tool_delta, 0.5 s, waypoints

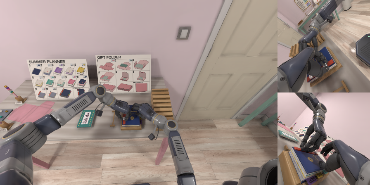R -21 587 424, -59 64 50, -49 -77 41, 24, tips 15 27 124, 24 66 126, 6 66 125, -10 40 66, -21 39 60. L -91 596 380, 0 100 0, -100 0 4, 8, tips 19 -35 124, 24 -58 125, 5 -59 125, -10 -43 56, -22 -42 50. Base. Camera 664, 0 70 71, 100 0 0

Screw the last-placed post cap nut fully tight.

R500496503501500500512t500489502i500500500m500500500r500500499l500500500 L499499498500500490504t501503500i500497500m500497500r500501500l500500500 B500500500
